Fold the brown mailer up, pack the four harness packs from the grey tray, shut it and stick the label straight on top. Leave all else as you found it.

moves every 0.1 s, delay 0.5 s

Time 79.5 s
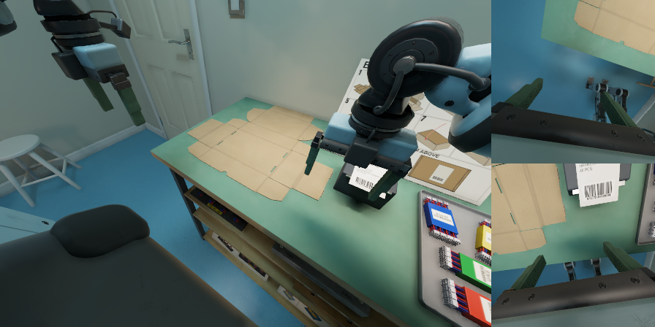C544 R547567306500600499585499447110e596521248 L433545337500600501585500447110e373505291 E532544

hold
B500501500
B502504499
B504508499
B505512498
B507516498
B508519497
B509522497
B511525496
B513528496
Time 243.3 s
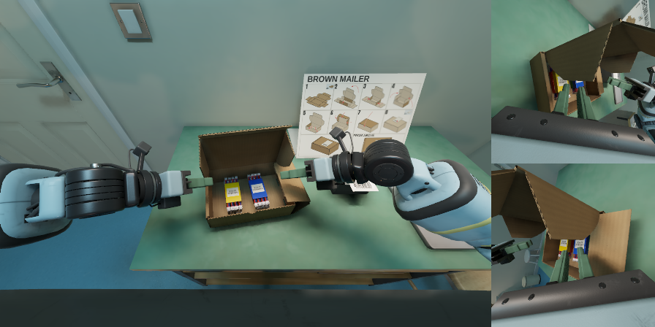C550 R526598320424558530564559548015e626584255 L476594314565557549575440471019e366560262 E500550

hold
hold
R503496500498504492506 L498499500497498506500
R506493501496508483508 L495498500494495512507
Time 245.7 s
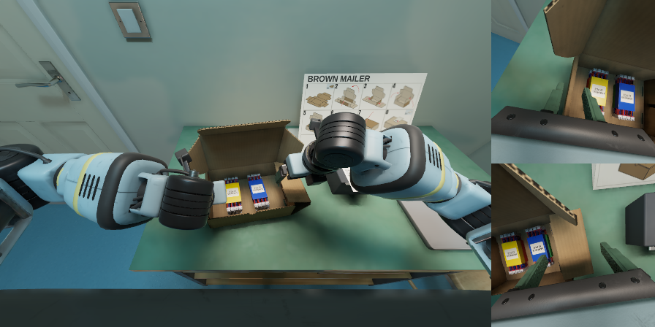C550 R536600323494594534599500516100e609573283 L473602315490582557599500516036e402559295 E500550

R498530507 L499525505e498511496
R498524506 L499523501500500500490e500511496
R498516504 L500514500
R498509502 L500506500500500500492
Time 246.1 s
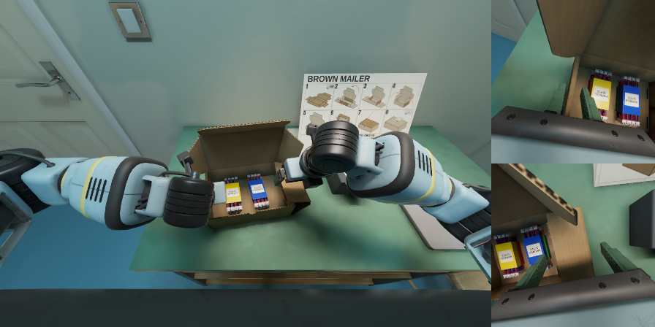C550 R536606324494594533599500517100e609575282 L472608318490582557599500516029e400562294 E500550

R499507501 L500504500
R498506501 L500505500
R493504500
R487501498 L500505500500500500497
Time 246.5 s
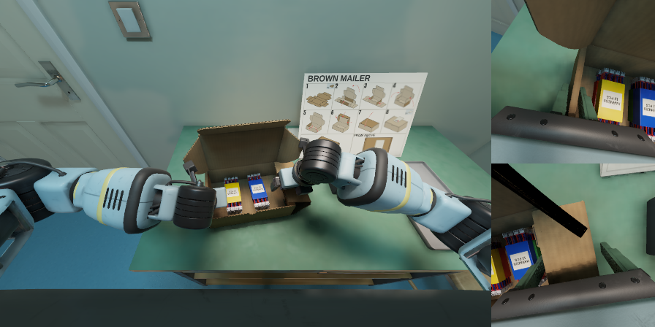C550 R535620327494594533599500517100e608581279 L471619321490582557599500517016e400566292 E500550

R485500498 L500505500500500500505
R485500498
R485501498
R486500498
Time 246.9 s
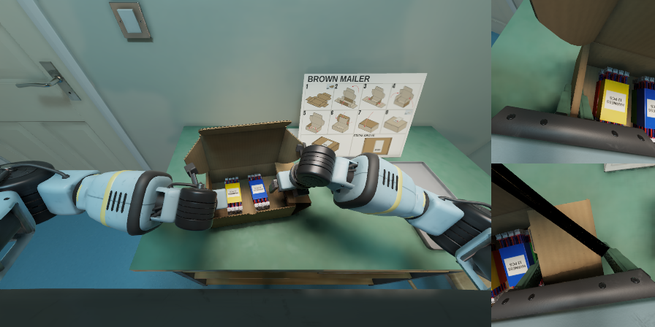C550 R534622328494594534599500517100e607582279 L471619321491582557599500516010e400567292 E500550

R493494498
R501488498
R504483497e505490504
R503482496
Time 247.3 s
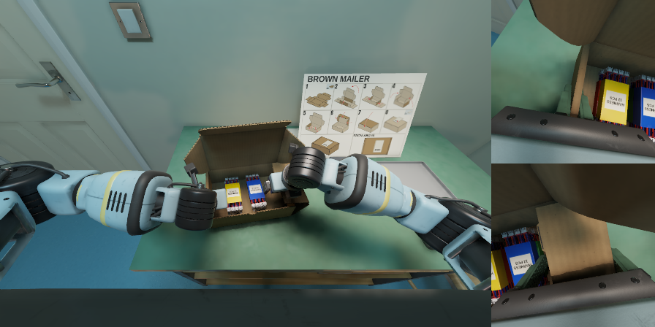C550 R528622327495594534599500516100e602584282 L471619321491582557599500516009e400567292 E500550

R501488498
hold
hold
hold
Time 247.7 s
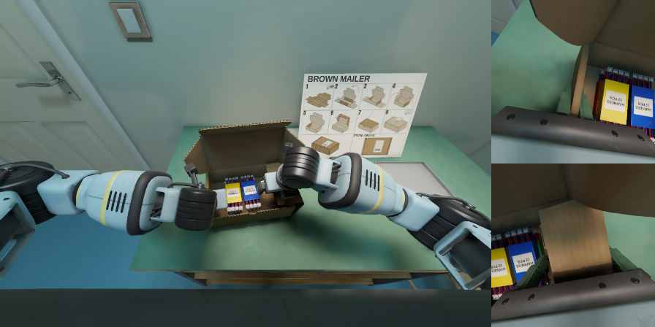C550 R526619326494594534599500517100e600582284 L471619321491582557599500516009e400567292 E500550

hold
hold
R500501501
hold
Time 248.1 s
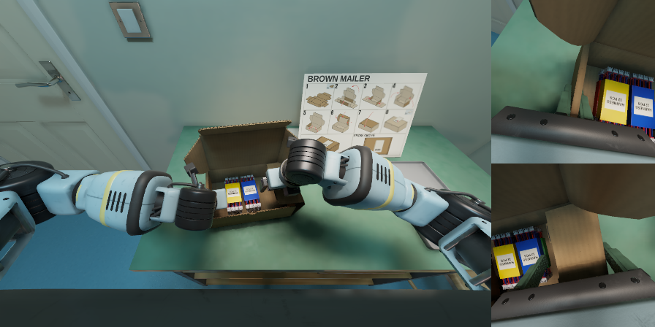C550 R526615325494594534599500516100e601581284 L471619321491582557599500516009e400567292 E500550

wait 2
R500495500501501509496
R500489498503502518493
R501487497503502521500
R500487497503501520490
R499490498504502516500
R497493498504502510487
R498498501505501498500
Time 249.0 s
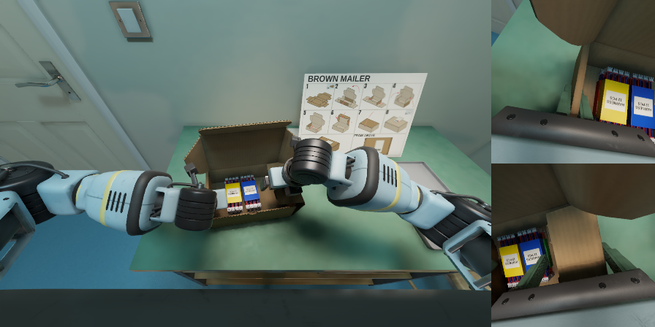C550 R526613325486593535598509515093e603581283 L471619321491582557599500516009e400567292 E500550

R499502504506500486490
R501504506506500480500
R502505506506500480491
R503511508505501485500
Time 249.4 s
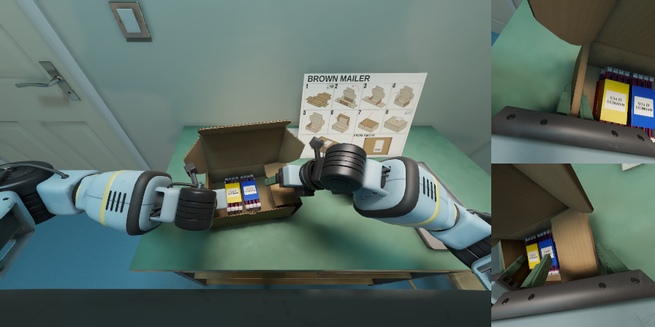C550 R526608323464584541593533514077e613584273 L471619321491582557599500516009e400567292 E500550

R502517510504500491477e493501505
R505519510505500496500e502502497
R506519508505500500490
R507513506504500500479
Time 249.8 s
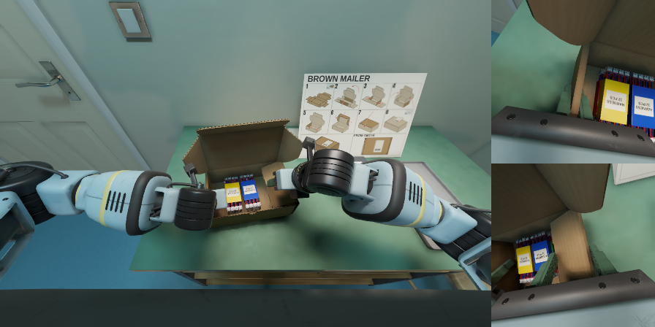C550 R527609325485586549598509515054e607583279 L471619321490582557599500517009e400567292 E500550

R508505504502500500476
hold
hold
R501499501
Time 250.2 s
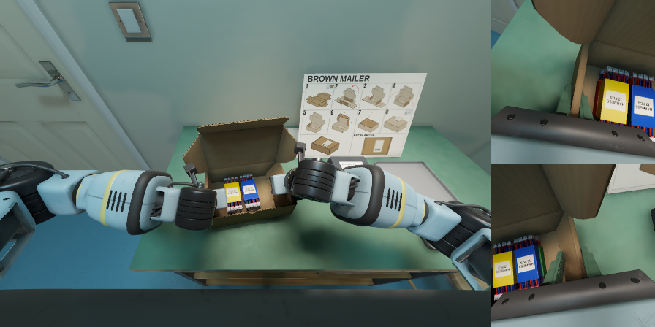C550 R529616328491583555599501515032e607584278 L471619321490582557598500517009e400567292 E500550

R501499501501501499495
R501499501501501499495
R500500501500501500495
R500500501500501500495
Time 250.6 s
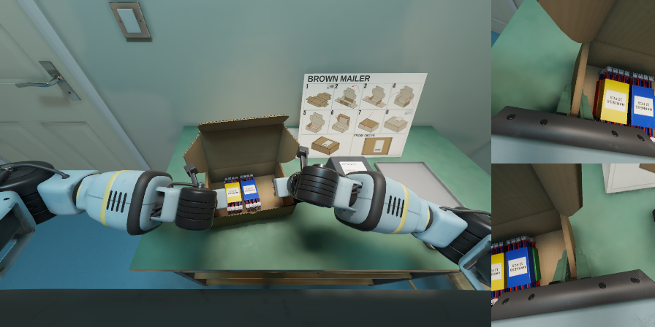C550 R530618329490582556599501516011e608584277 L471619321490582557599500517009e400567292 E500550

hold
hold
hold
hold
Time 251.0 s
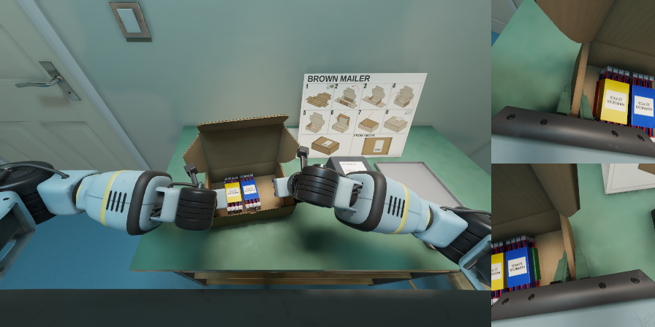C550 R530617329491582556599500516009e609584277 L471619321490582557599500517009e400567292 E500550

hold
R500501501501501500505
R500505501 L501507499
R500510501 L501509500
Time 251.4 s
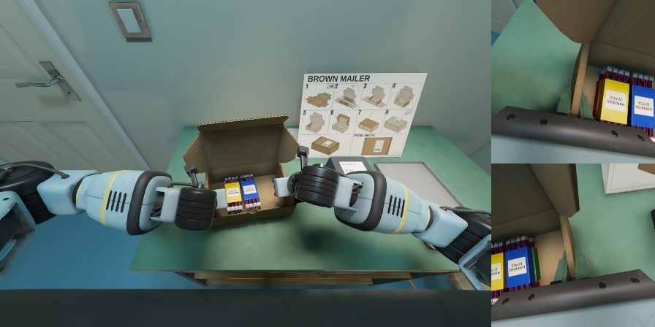C550 R530617329491582556599500516009e608584277 L471619321490582557599500517009e400567292 E500550

R500514501500501500505 L501511500500501500500
R500519501 L501512500
R500522501498501499505 L502514500500502500500
R500521500 L501515500
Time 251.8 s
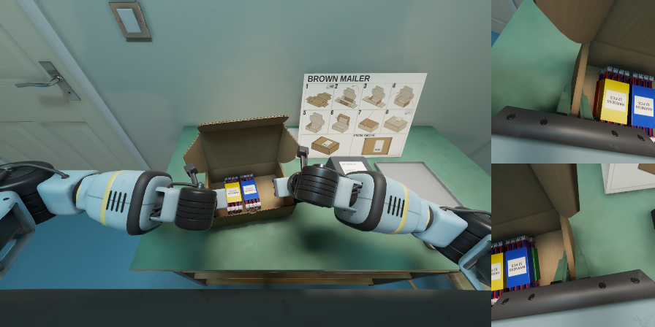C550 R531618329491582556599500516009e608584277 L471619321490582557599500517009e400567292 E500550

R500519500
R499517501501500500505
hold
hold
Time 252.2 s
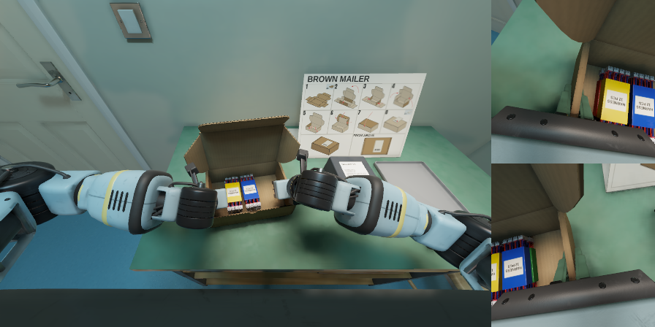C550 R531621330491581558599500516010e608586276 L471620321490582556599500517010e400567293 E500550

hold
hold
hold
R500510501 L501507501
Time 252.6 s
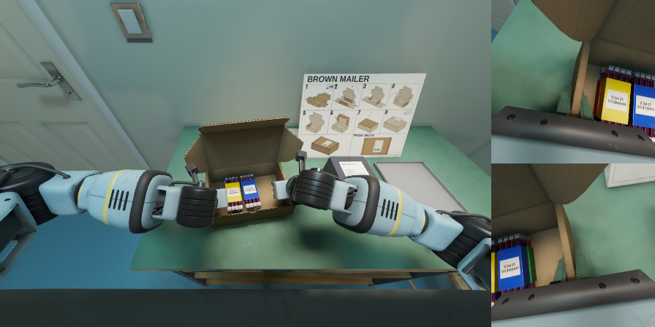C550 R531622330491582556599500516010e608586276 L471620321490583555599500517010e400567293 E500550

R499506501501501500500 L500502501
R498502500 L496500503503504500500
R496500500502503500500 L492499507503506500500
R492500500502505500500 L489499510503507500500
R490501499501506499500 L488501510501507500500e482491492
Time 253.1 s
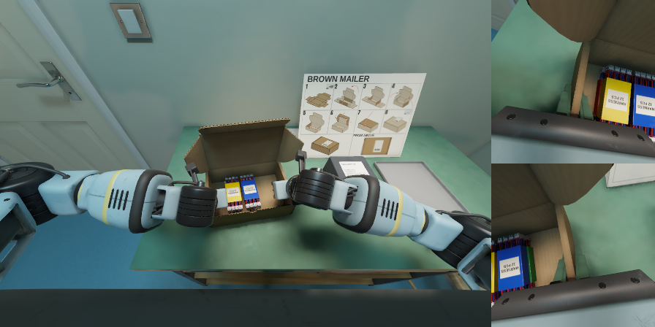C550 R531622329491583556599500516010e608586276 L471620321491583555599500517010e400567292 E500550

R489502499500507499500 L488502510501507499500e482490491
R489501499500507500500 L489501510501506499500
R493501499 L493501506501505500500
hold
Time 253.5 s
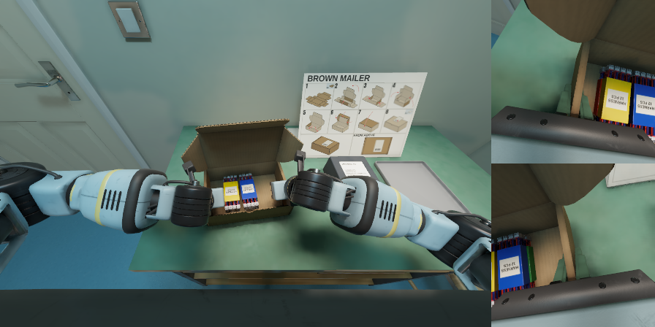C550 R529621328492582557599501513010e607587276 L469619322493582556599500513010e397566291 E500550

hold
hold
hold
R500501501501501500510 L501501500501501499510
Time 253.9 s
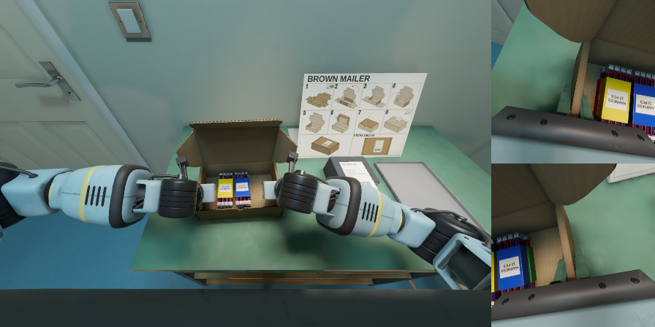C550 R524621328498582557600500504009e599590279 L464620327498582557600500504010e390562287 E500550

R500498501501501500527 L501498500501501499527
R500487501500500499500e500492507 L500489499501500500500
R500474499501498499531 L499477496501499500517
R501461490501497500500 L499463489
R505454482500496501521 L498455481500502500500e492477500
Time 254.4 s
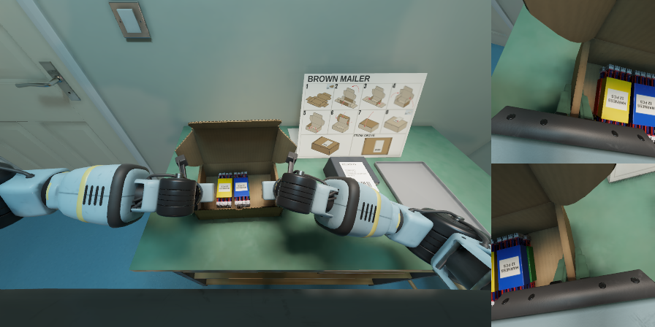C550 R524621328498582557600500504009e599590279 L464620327498582557600500504010e390562287 E500550

R511451482501490500500 L492452482501510500500e481469490
R517452487501482499500 L485452486501517500500
R520452491501478500500 L481452489498521500500
R520454494501477500500e538467487 L481453493496523501504
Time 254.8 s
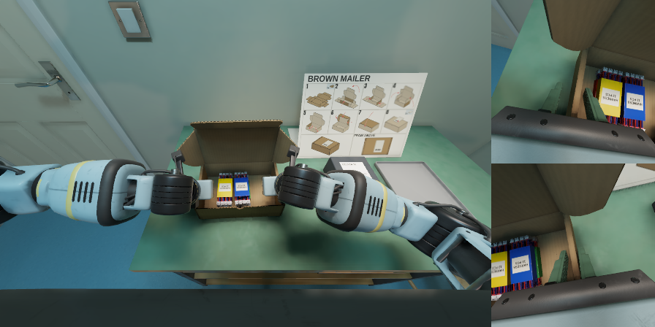C550 R525611326497582557600500506035e600586282 L464610324498582557600500504040e389558287 E500550

R515457502501476500500 L485456501501523500500
R511459512502476500504 L488458511505523499504
R505464522502477500500 L492463521505522499500
R502468527501478500500 L496468527503521500500
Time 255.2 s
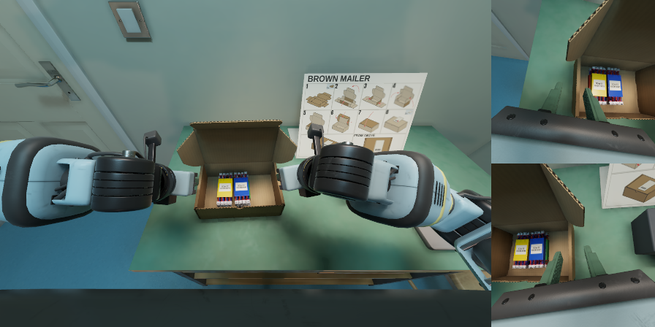C550 R530592321486581557597500525041e606578282 L459591318508581557599500486040e380548282 E500550

R501481519501486500500 L499481519502513500500
R500494507 L500493507501505500500
hold
hold
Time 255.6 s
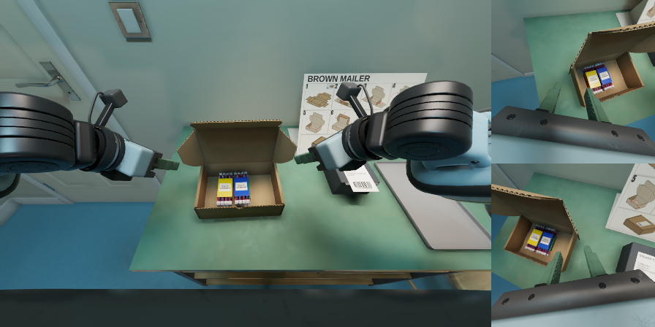C550 R536573323467580550582498557045e620565277 L453572319527580553588501453045e367539267 E500550

hold
hold
hold
hold
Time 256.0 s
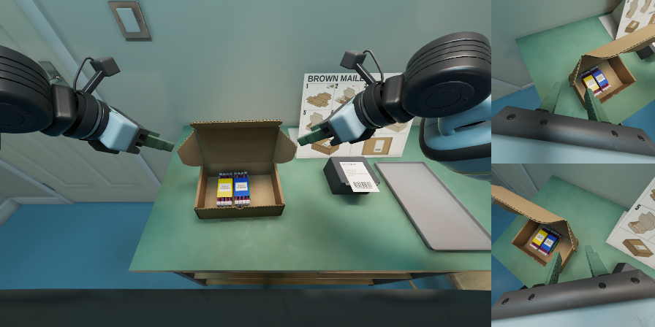C550 R536566329459579545571497570045e620561278 L453565325536579550579503439045e366537264 E500550

R500501499 L499501500
hold
L500501500
hold
hold
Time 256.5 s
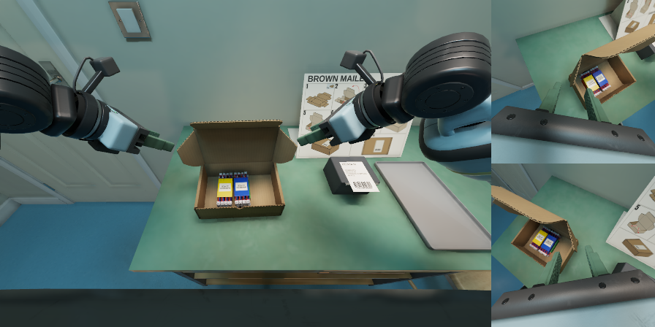C550 R536566329459579545571497570045e620561279 L453565325535579550580503439045e366537264 E500550

R496509504500499500494 L505509505500501500494
R491519509501499500488 L510519511501502500489
R489523512501499500500 L512523514501502500500e506506511
R490522512501499500495 L512522513502502500494
R490522511502499500500 L512521512502502500500
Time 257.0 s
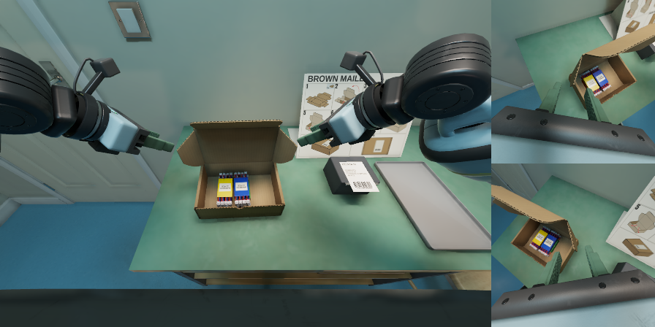C550 R536567329459579545571497570045e620561278 L453565325535579550580503440045e365537264 E500550

R491521510502499500486 L510520511501502500486
R494512506 L507512507
R498504502500501500485 L502504503500499500486
R500500499
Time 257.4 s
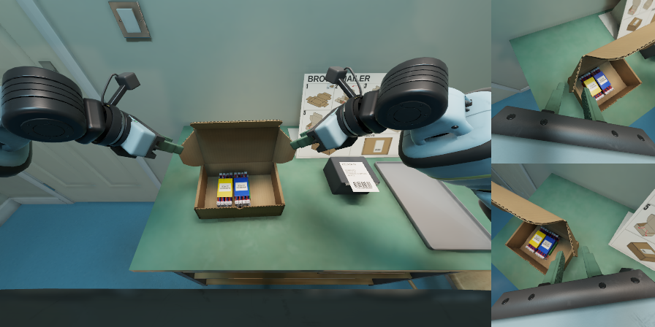C550 R532576334458579545570496571028e617566279 L457574331537578550578504437028e369540269 E500550

R500500499500501500500 L500500499500499500500
hold
hold
R497501497501509501504 L503500497501491499504
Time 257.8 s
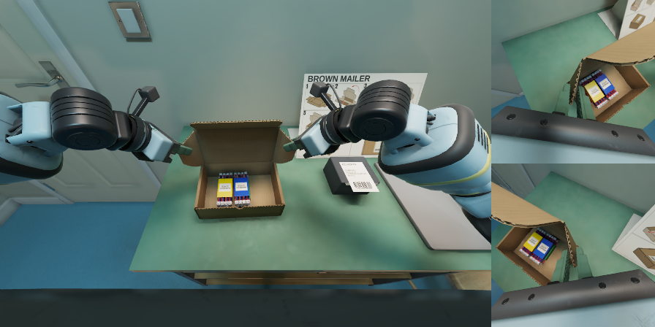C550 R529581336458578546569495572008e615570279 L460580334538578550577504436007e371543272 E500550

R495501494502518502500 L506501494502482498500
R493502493502521502500 L507501494502480498500
R493502494501521502500 L508501495501480498500
R492502495501521503500 L508501496501480498500e520499521
